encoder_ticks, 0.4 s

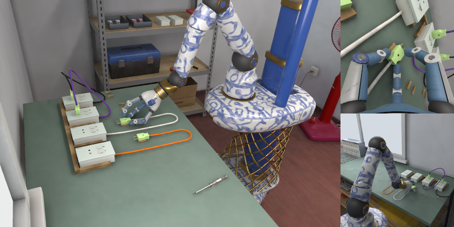R joints -13 33 -12 134 0 -41 68, 590 7 22, 82 -2 -57, 27 -87 41, 33, tips 0 -24 146, 22 13 147, -21 12 146. Torso joints 429. Base. Camera 861 966 686, -36 -76 -54, -92 40 5
1899,2429,1910,3568,2042,1578,2825,33,0,-24,146,22,13,147,-21,12,146,429,0,0,2048

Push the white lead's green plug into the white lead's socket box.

1896,2435,1910,3572,2047,1570,2822,21,0,-22,147,15,9,147,-14,7,146,429,0,0,2048
